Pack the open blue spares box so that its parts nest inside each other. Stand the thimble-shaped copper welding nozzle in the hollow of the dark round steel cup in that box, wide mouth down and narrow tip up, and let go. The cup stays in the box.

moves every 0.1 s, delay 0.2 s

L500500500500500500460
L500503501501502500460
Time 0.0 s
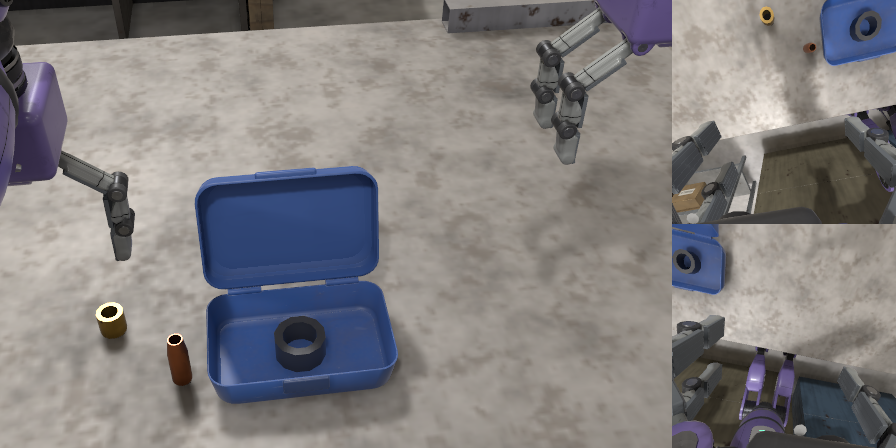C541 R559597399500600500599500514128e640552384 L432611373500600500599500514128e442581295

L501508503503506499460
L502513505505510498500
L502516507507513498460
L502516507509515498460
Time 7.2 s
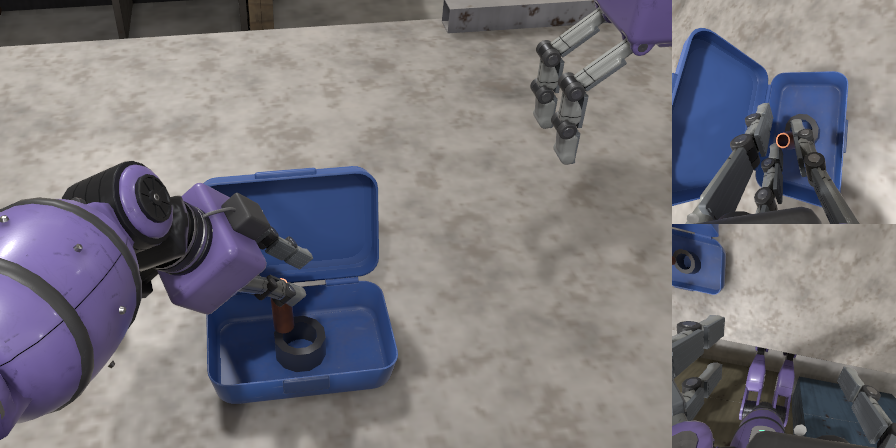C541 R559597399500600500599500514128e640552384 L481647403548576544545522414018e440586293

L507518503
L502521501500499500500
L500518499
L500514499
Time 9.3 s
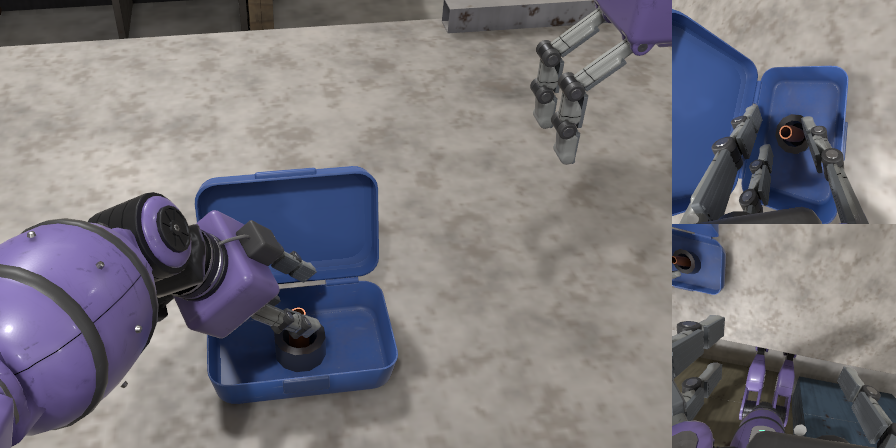C541 R559597399500600500599500514128e640552384 L481651401547577544546522414044e440586292

L495462495
L496467496
L497475498
L498485499
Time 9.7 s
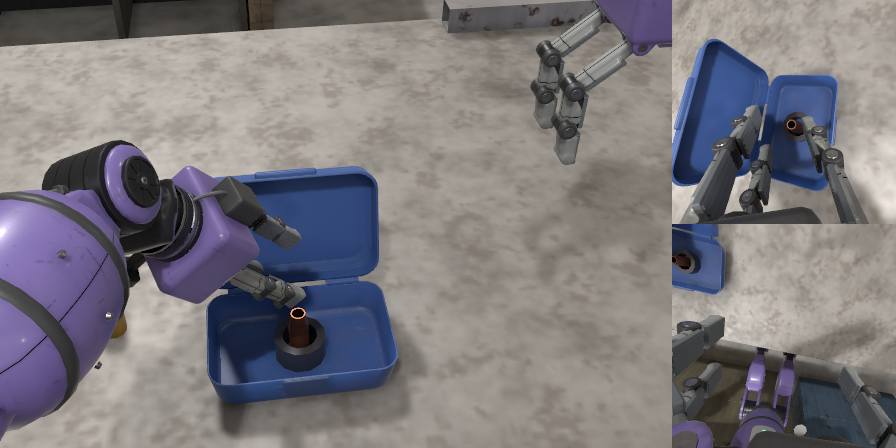C541 R559597399500600500599500514128e640552384 L478635398546577544546522414044e440587287

L500493500
hold
hold
L500500500
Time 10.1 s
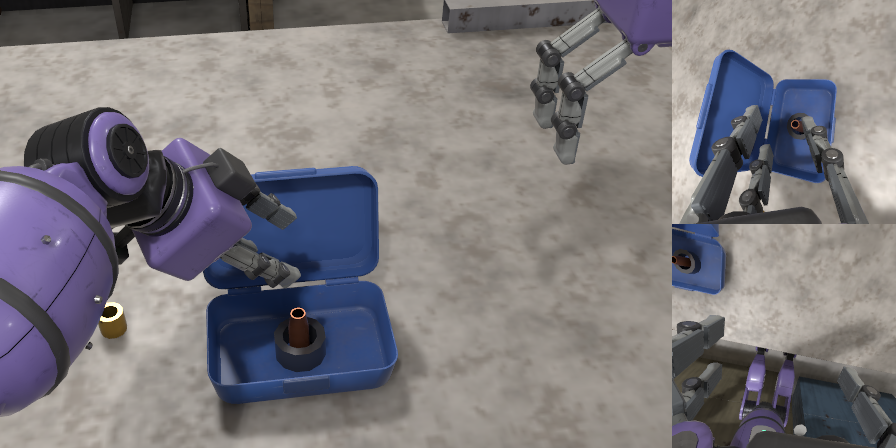C541 R559597399500600500599500514128e640552384 L478631398547577544546522414044e440587287

hold
hold
hold
hold
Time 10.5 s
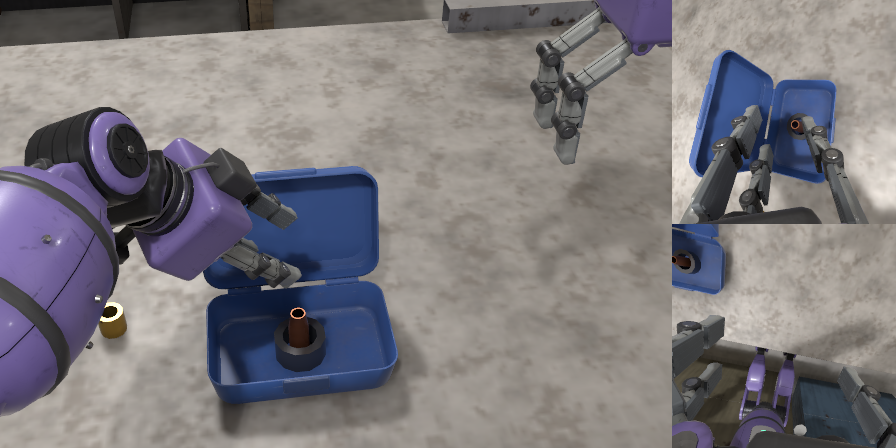C541 R559597399500600500599500514128e640552384 L478631398547577544546522414044e440587287

hold
hold
hold
hold
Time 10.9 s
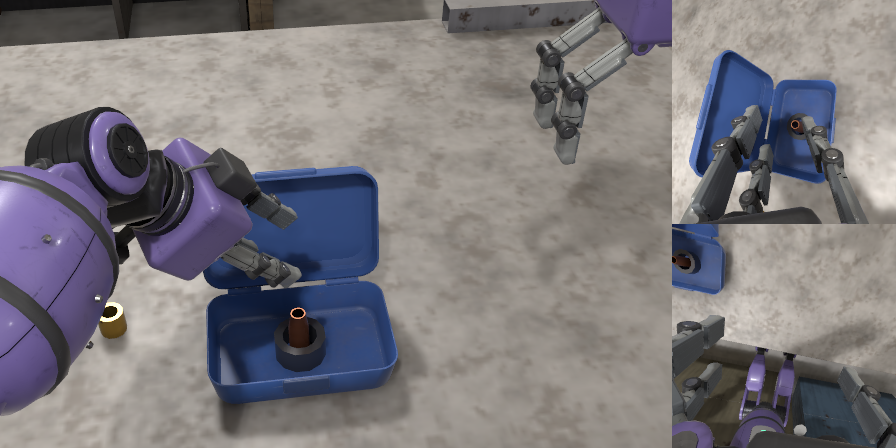C541 R559597399500600500599500514128e640552384 L478631398547577544546522414044e440587287

done
